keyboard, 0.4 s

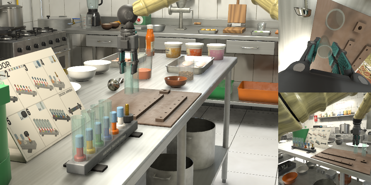R -48 382 1956, 1 100 -1, 94 -1 -33, 37. Base. Camera 1388, 0 24 97, 100 1 0

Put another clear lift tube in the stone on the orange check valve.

> a1 r68 s25 x9
